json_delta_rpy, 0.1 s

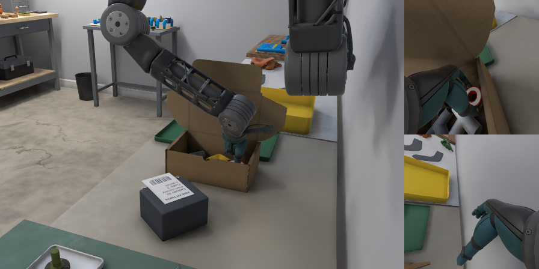R 422 -42 1106, -13 1 -99, 99 7 -13, 96, tips 15 -12 123, 21 106 124, 4 106 125, -13 107 122. L 212 44 830, 1 1 -100, -61 -79 -1, 31, tips 14 -15 124, 14 -78 125, 7 -45 63, -11 -43 55. Base. Camera -412 -654 1330, 53 75 -40, 82 -57 4

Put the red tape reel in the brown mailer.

{"left": {"position": {"x": -0.3, "y": 0.5, "z": -1.5}, "grip": 0.17}}
